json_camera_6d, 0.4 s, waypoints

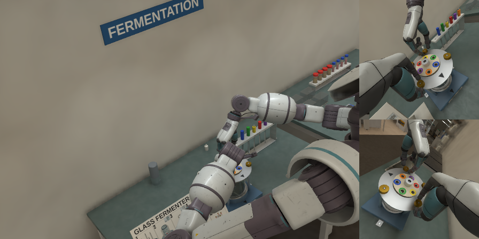R 234 163 1819, 10 83 55, -75 43 -50, 15, tips 21 33 153, 23 83 155, 9 54 89. L 209 257 1679, 12 82 56, 33 49 -80, 14, tips 20 -34 153, 23 -83 155, 9 -54 83. Base. Camera 1378, -12 -82 -55
{"right": {"position": [0.234, 0.163, 1.819], "rotation": [0.649, 0.363, -0.669, -0.754, 0.428, -0.499], "gripper": 0.015, "thumb": [0.021, 0.033, 0.153], "index": [0.023, 0.083, 0.155], "middle": [0.009, 0.054, 0.089]}, "left": {"position": [0.209, 0.257, 1.679], "rotation": [0.935, -0.281, 0.216, 0.334, 0.494, -0.803], "gripper": 0.014, "thumb": [0.020, -0.034, 0.153], "index": [0.023, -0.083, 0.155], "middle": [0.009, -0.054, 0.083]}, "base": [0.000, 0.000, 0.000]}

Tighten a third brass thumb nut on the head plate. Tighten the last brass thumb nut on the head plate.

{"right": {"position": [0.232, 0.164, 1.819], "rotation": [0.704, 0.320, -0.634, -0.701, 0.453, -0.551], "gripper": 0.010, "thumb": [0.021, 0.037, 0.153], "index": [0.023, 0.078, 0.154], "middle": [0.008, 0.054, 0.092]}, "left": {"position": [0.209, 0.259, 1.682], "rotation": [0.908, -0.311, 0.280, 0.404, 0.478, -0.780], "gripper": 0.000, "thumb": [0.023, -0.059, 0.145], "index": [0.027, -0.059, 0.147], "middle": [0.009, -0.054, 0.089]}, "base": [0.000, 0.000, 0.000]}
